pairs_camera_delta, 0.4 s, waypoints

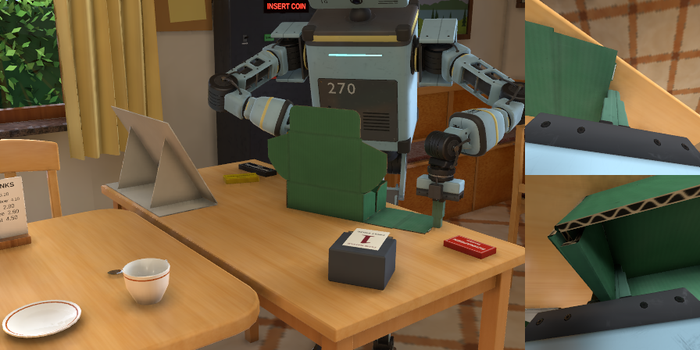R 104 63 1764, -19 98 -4, 82 14 -55, 10. L 463 126 1555, 1 97 25, 82 14 -55, 0. Base. Camera 541, -1 -97 -26

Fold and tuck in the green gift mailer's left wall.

R: position x=+0 y=+4 z=+1 rotation rx=-0.2 ry=+0.0 rz=+0.0 grip=-1 | L: position x=-14 y=-42 z=-2 rotation rx=+0.3 ry=+0.4 rz=+0.6 | base forward=+0 left=+0 turn_left=+0.0
